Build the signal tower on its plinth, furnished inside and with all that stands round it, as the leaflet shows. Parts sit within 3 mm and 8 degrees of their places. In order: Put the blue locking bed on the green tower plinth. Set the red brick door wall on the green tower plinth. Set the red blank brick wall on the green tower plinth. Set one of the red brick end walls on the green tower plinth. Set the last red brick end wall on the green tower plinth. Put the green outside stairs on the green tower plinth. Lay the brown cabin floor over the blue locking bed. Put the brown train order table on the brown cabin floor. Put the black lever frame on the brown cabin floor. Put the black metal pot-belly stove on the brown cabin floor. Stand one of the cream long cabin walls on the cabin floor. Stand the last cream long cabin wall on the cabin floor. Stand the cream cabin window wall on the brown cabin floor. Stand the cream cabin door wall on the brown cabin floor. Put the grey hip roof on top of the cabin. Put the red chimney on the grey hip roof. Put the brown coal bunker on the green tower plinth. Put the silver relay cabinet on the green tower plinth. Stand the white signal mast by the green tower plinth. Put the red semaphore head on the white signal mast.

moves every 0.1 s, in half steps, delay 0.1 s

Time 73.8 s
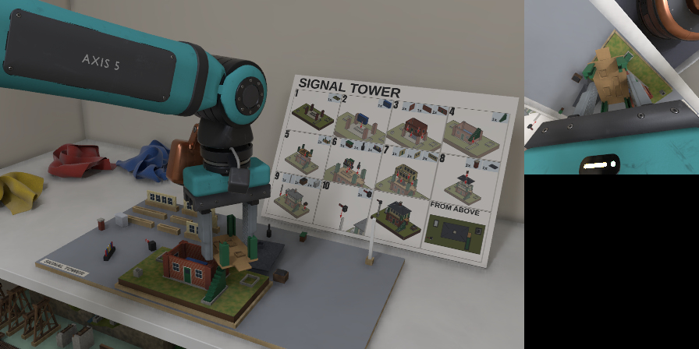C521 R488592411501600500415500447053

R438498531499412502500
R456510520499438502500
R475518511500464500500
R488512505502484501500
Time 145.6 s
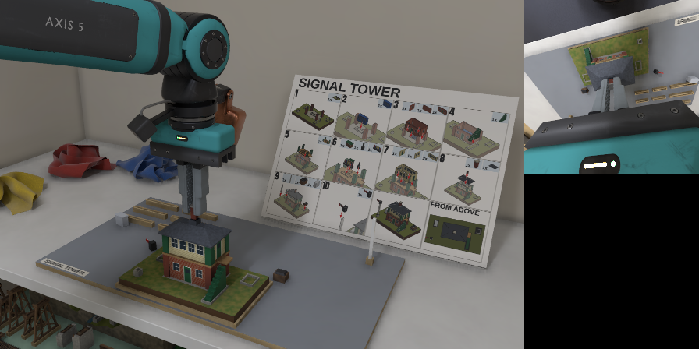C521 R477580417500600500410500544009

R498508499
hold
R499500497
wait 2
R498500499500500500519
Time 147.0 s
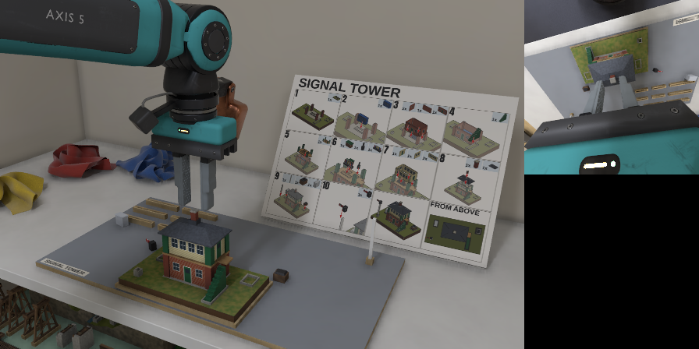C521 R479576417500600499410500544028

R599526514479498511500
R620552518475498511500
R626564519474498512500
R609574516478498510500
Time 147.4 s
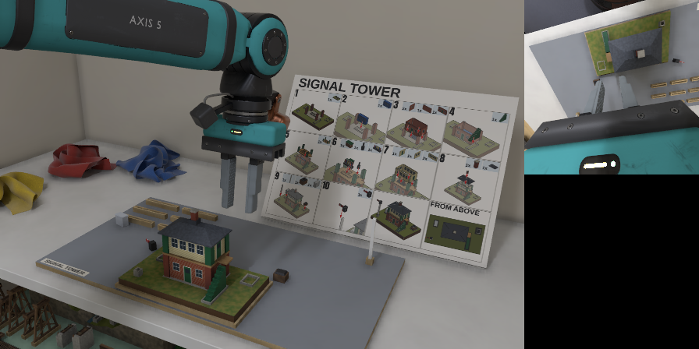C521 R496580420493599487410500543028

R580590510483498506500
R546594504489498503500
R519580500
R505552499
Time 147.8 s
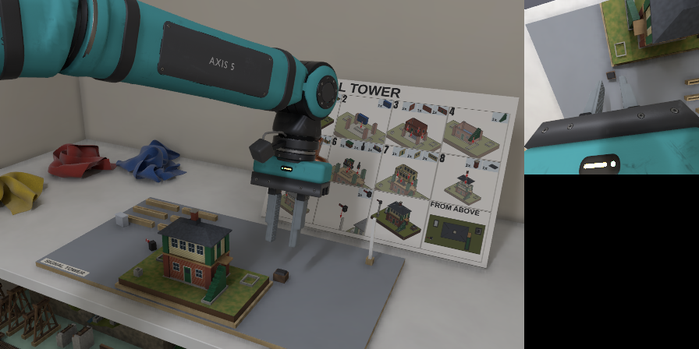C521 R510596422489597477409500542028

R498524499
hold
hold
R498498499
hold
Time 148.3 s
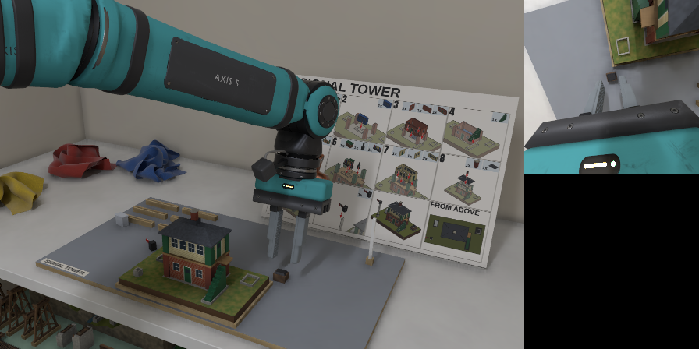C521 R511602422489597477409500542028

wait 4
R495508492500500500504
R491520488
R491528488
R494526494
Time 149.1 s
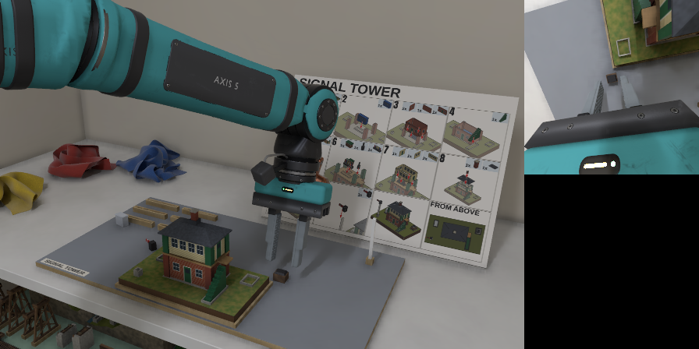C521 R510603421489597476409500542032

R497518498
hold
hold
hold
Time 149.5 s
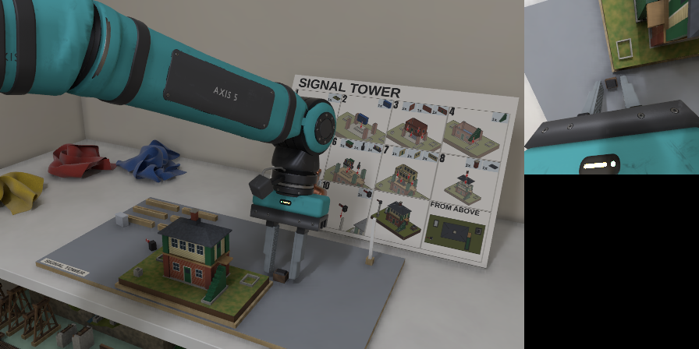C521 R510607421489597476409500542032

R498496499500500500479
hold
hold
hold
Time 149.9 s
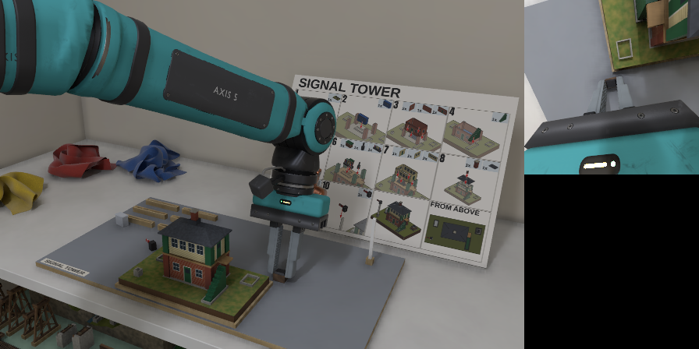C521 R510607421489597476409500542019

R498494499500502500500
R497474498500506500500
R493454496501516498500
R484442488501546498500
R475448483500578500500
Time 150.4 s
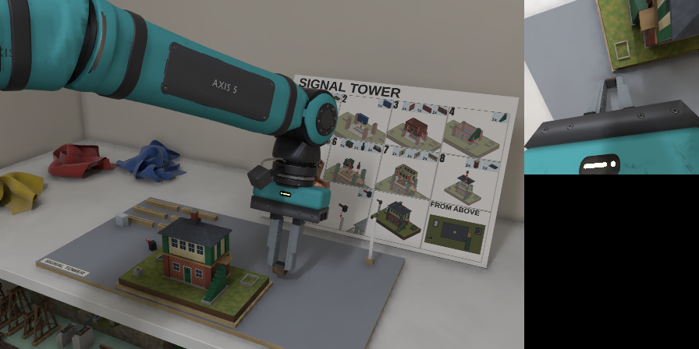C521 R509602421488597477412500548019

R468468479499604502500
R466484480500614500500
R464496479500620500500
R466500480500620500500
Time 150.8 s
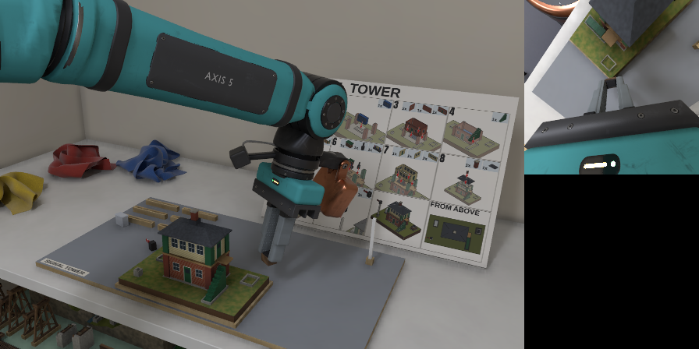C521 R504598417477597489457500590019

R467502481500616500500
R472506484500606500500
R479512485500582500500
R486514489500558500500
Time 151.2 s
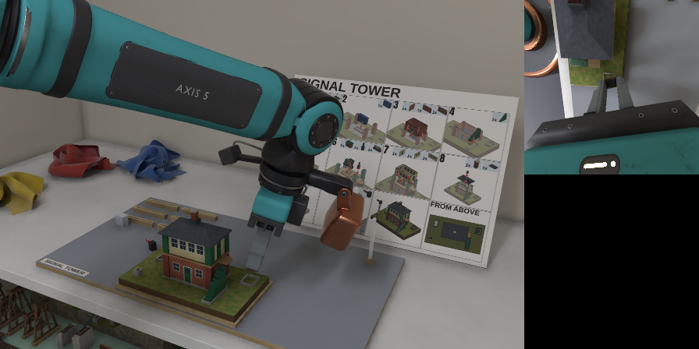C521 R499599414475597507526500597019

R491512495500532500500
R495504497
hold
hold
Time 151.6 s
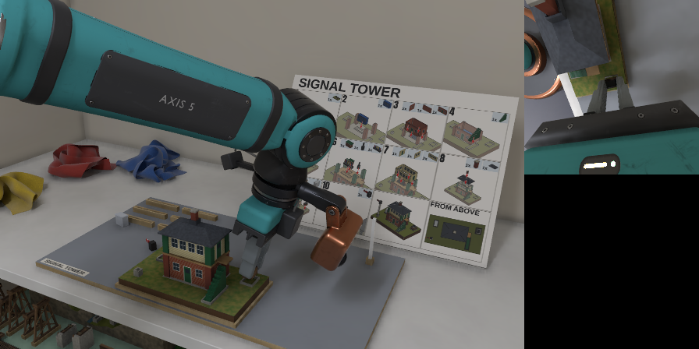C521 R498601413476597511544500590019

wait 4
R498500499
R498504499
R498508499
R498510499
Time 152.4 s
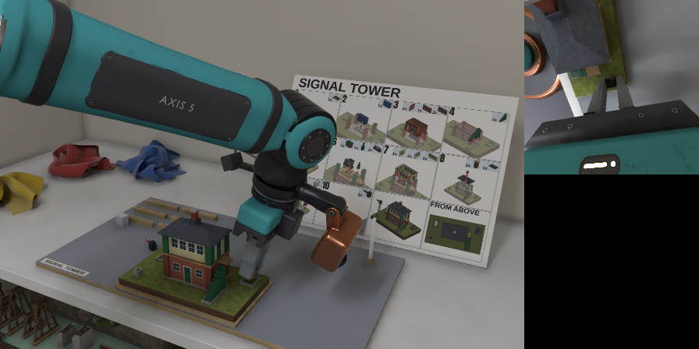C521 R498601413476597511544500590019

R498510499
R498508499
hold
hold
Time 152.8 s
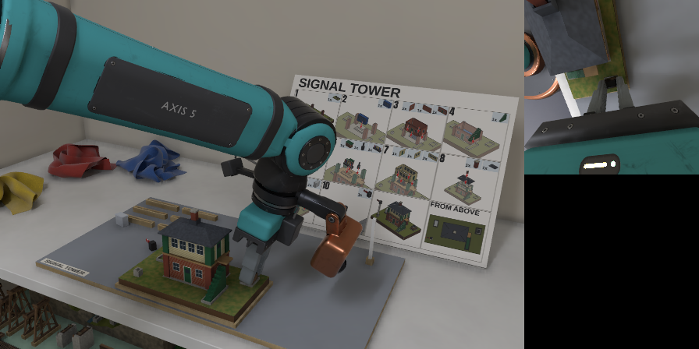C521 R498603413476596511544500590019

R498500499500500500514
R498500499500500500507
hold
hold
R498492499
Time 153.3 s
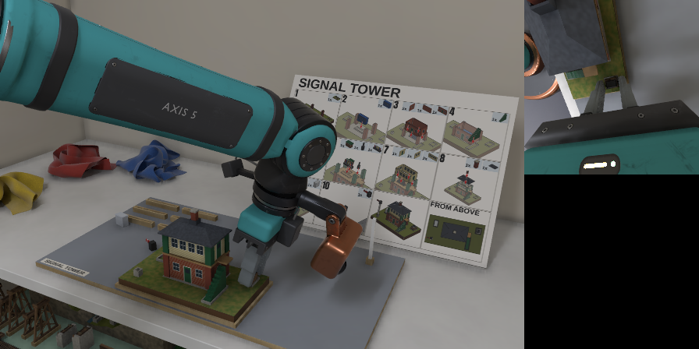C521 R498604413476596511544500590026

R498472499
R496446500
R486408508501494498500
R474382520501486498500
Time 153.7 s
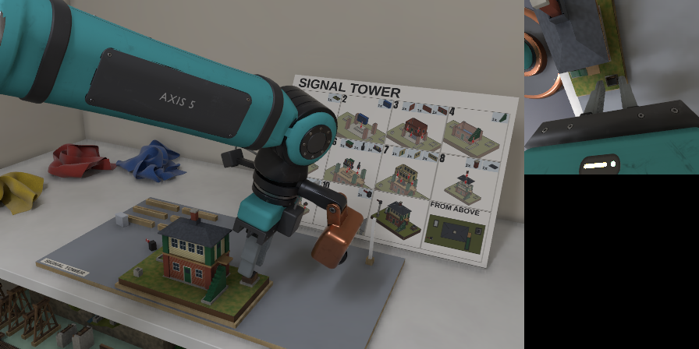C521 R498598413476596511544500590026

R448390544500468500500
R425420565500454500500
R402466584499440502500
R389500593500432500500
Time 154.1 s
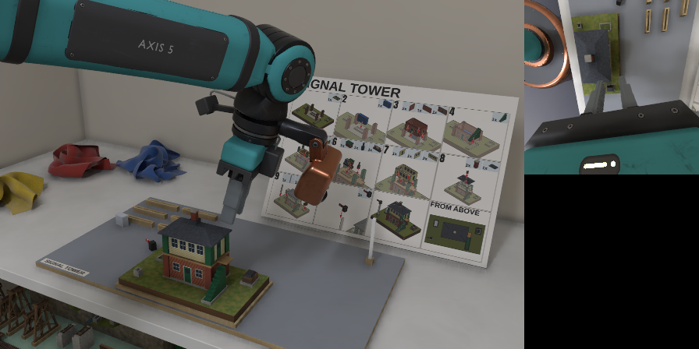C521 R489581422475597507525500597026

R384522598499428502500
R384528598500428500500
R385530599501428503500
R385528599502428501500
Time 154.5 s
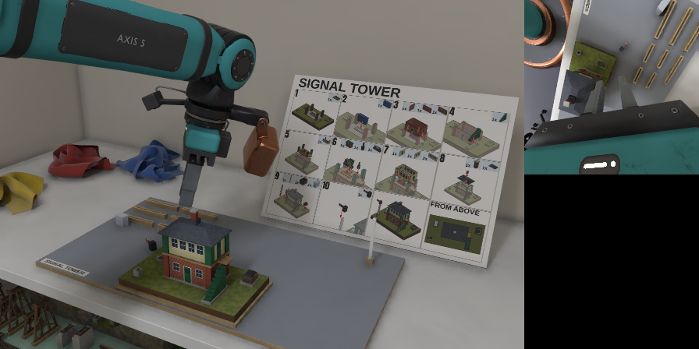C521 R469584439475597495481501598026

R386530602501428503500
R387532600502428501500
R394542593501432503500
R405550581502440501500
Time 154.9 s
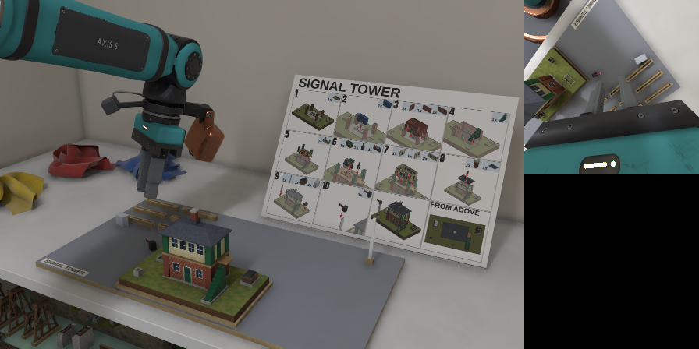C521 R449590457480597484441501580026

R433554558502458501500
R461550535502476501500
R483532513
hold
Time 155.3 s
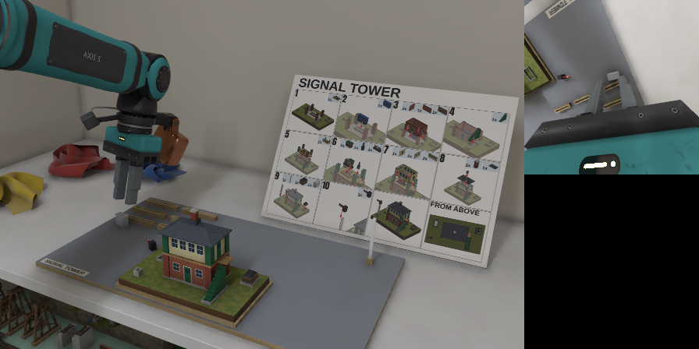C521 R438599467484597480423500564026

hold
R498500499500500500500
hold
hold
hold
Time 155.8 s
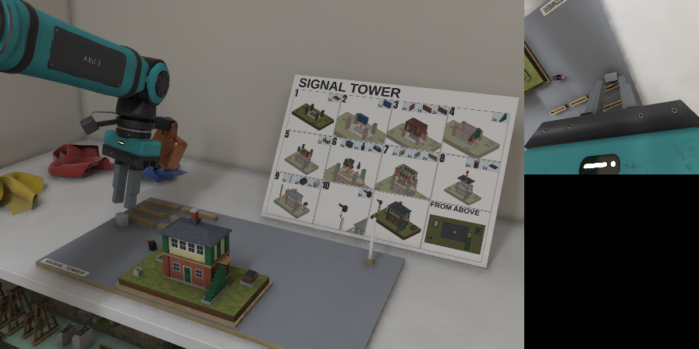C521 R437600467484597480423500563026

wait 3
R497506493500500500510
R494516490
R493528489500502500500
R495532492
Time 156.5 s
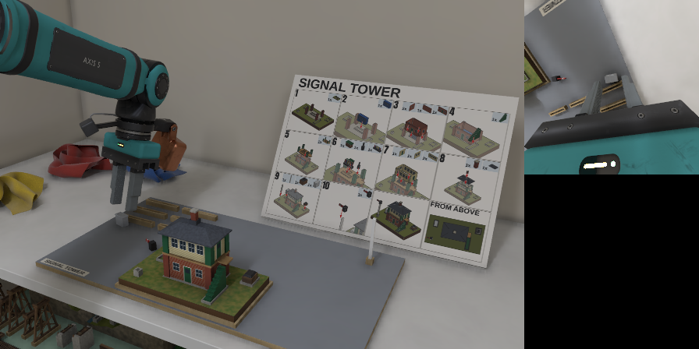C521 R437601466484597480423500563036

R498522496
hold
R498500499
hold
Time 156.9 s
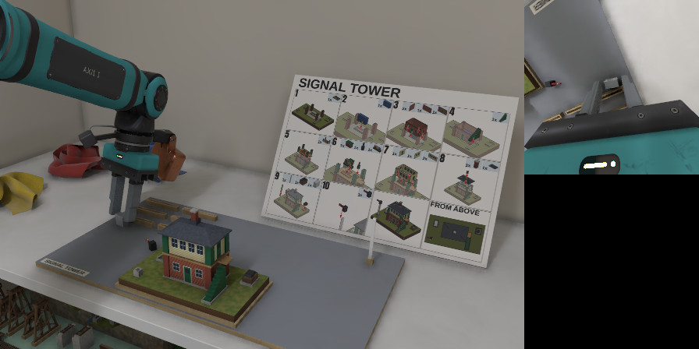C521 R436606466483597480423500564036

hold
R501498498500500500479
hold
hold
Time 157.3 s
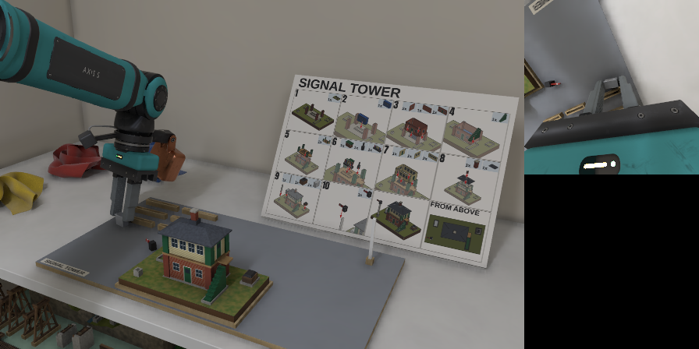C521 R436606466484597480423500564023

hold
R499494497
R500476496500496500500
R504458489500488500500
R518454469500460500500
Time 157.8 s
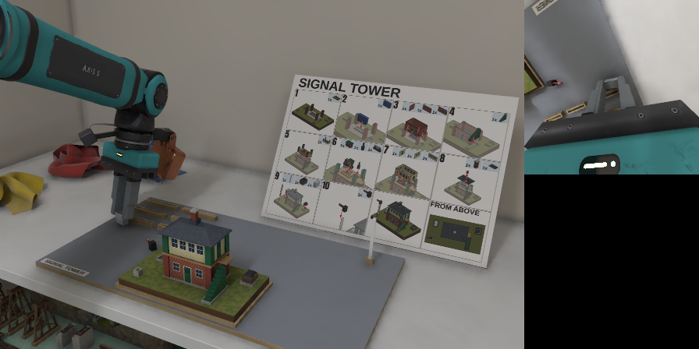C521 R437604465484597480422500563023

R535464449500432500500
R549476429500406500500
R557484420500394500500
R560490415500386500500
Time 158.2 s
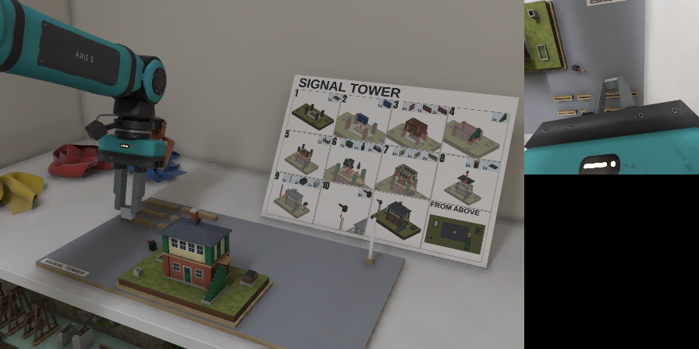C521 R443598456493597475403500524023

R562490416500384500500
R562490416499382497500
R560490419499384497500
R555492423501390498500
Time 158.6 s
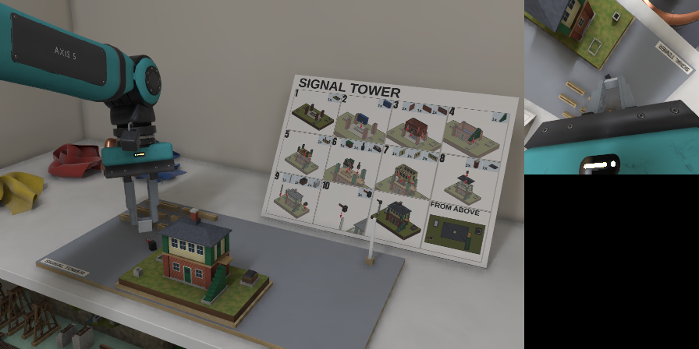C521 R454597441512597477411500454023

R550496432500402500500
R537506450500426500500
R524516468498452499500
R512516484498476499500
